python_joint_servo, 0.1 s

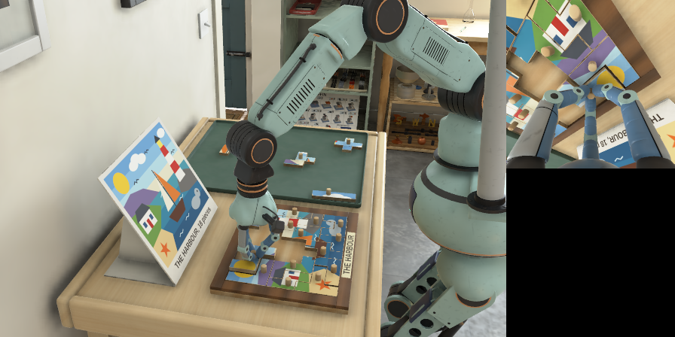R joints -51 45 82 -7 49 32, 348 459 45, -1 -1 -100, 91 41 -1, 7, tips 0 -10 146, 10 6 146, -11 6 146. Torso joints 291. Base. Camera 8 1284 729, 33 -81 -48, -93 -38 -1
arm.servo_j([-0.898, 0.792, 1.439, -0.122, 0.852, 0.554])
arm.gripper.move(0.007)
arm.move_thumb(0.000, -0.010, 0.146)
arm.move_index(0.010, 0.006, 0.146)
arm.move_middle(-0.011, 0.006, 0.146)
torso.move(0.291)
base.move(0.000, 0.000, 0.000)

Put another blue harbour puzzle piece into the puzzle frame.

arm.servo_j([-0.897, 0.802, 1.439, -0.123, 0.841, 0.556])
arm.gripper.move(0.000)
arm.move_thumb(0.000, -0.002, 0.142)
arm.move_index(0.000, 0.001, 0.141)
arm.move_middle(-0.002, -0.001, 0.141)
